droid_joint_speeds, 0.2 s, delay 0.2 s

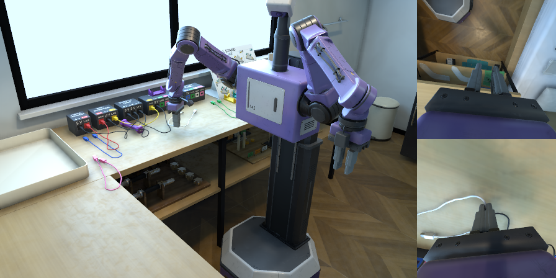R joints 132 1 -56 135 86 -46 -44, 227 -486 36, 0 0 -100, 86 51 0, 3. L joints 160 -14 -57 114 49 -81 -42, 330 486 276, 0 0 -100, 0 100 0, 24. Torso joints 682. Base. Camera 1181 923 801, -57 -69 -45, -77 64 0

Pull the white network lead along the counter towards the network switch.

[0.00, 0.01, 0.00, -0.01, -0.01, 0.00, 0.01, 1.00, 0.00, -0.01, 0.00, 0.00, 0.00, 0.00, 0.01, 0.75, 0.000, 0.000, 0.000, 0.00]
